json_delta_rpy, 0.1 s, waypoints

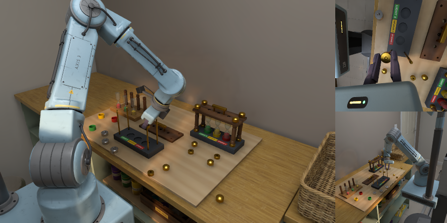R 430 76 158, -17 47 -86, 94 34 0, 23. Base. Camera -135 -514 614, 67 59 -45, 65 -76 -1

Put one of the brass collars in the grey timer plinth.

{"arm": {"position": {"x": 0.4, "y": -0.2, "z": -26.2}, "grip": 0.00}}
